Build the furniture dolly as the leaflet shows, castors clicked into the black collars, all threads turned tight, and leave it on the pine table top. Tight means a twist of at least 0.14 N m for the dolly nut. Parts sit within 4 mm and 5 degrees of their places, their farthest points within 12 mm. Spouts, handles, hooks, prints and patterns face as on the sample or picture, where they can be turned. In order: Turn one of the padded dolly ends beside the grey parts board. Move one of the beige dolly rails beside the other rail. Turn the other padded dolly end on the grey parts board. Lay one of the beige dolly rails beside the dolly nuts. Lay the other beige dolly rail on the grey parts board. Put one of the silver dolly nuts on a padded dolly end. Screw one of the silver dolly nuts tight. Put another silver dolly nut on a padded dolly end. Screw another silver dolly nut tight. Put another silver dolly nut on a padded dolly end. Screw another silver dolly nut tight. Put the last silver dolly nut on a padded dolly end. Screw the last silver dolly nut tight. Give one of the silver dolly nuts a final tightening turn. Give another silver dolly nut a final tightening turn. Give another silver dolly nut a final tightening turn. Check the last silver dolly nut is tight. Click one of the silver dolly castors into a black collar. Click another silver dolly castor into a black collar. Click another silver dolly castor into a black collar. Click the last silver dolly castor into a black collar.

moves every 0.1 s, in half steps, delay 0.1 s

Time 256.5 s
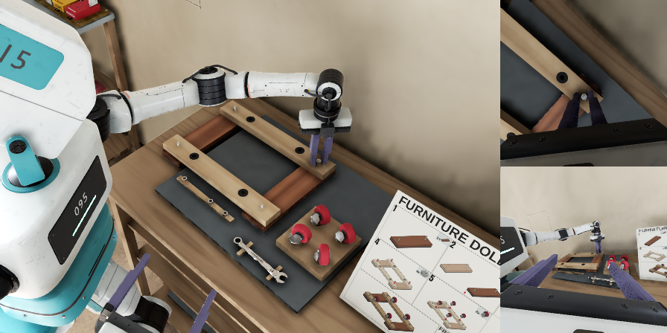C547 R472707375536507593588530464128e387732280 L552756496500600500598500520021e479699506

L500500500500436500500
hold
hold
L500500500500500500495
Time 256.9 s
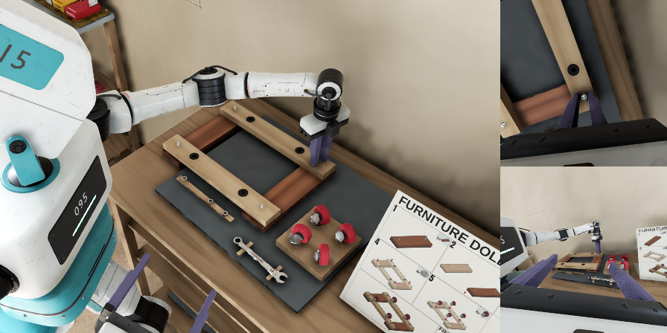C547 R472707375536507593588529464128e387732280 L552756496500600500583500555021e479699506

hold
hold
hold
L500500500500500500495
hold
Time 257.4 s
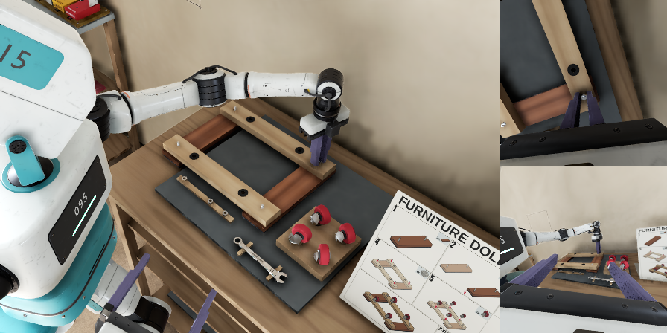C547 R472707375536507593588529464128e387732280 L552756496500600500583500555012e479699506

L498500499500500500496
hold
hold
hold
L498500499500540500500
